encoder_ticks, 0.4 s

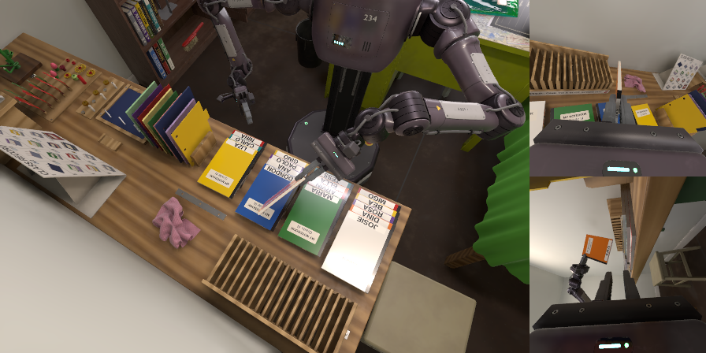R joints 15 82 -99 103 73 35 -23, 346 -295 34, 77 64 7, 5 4 -100, 20. L joints 75 41 -60 104 -52 -22 -60, 626 13 277, 66 -56 -50, -43 -83 36, 6. Torso joints 624. Base. Camera 929 99 950, -37 -23 -90, -40 92 -8
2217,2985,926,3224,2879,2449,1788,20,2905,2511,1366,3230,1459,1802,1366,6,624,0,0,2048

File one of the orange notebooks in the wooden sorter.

2207,3000,923,3206,2873,2435,1802,20,2902,2524,1315,3291,1542,1585,1316,0,624,0,0,2048
